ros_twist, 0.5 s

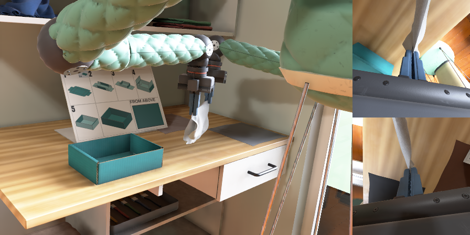R 673 -425 957, -6 14 -99, 93 35 -1, 2. L 594 -232 955, 1 0 -100, -93 -38 0, 3. Base. Camera -83 670 1221, 62 -74 -25, -75 -65 7

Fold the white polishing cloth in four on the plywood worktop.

right_twist: {linear: {x: 0.063, y: 0.082, z: 0.011}, angular: {x: 0.00, y: -0.01, z: 0.53}}
right_gripper: {position: 0.000}
left_twist: {linear: {x: -0.024, y: 0.032, z: 0.013}, angular: {x: 0.01, y: 0.02, z: 0.48}}
left_gripper: {position: 0.004}
cmd_vel: {linear: {x: 0.000, y: 0.000}, angular: {z: 0.000}}
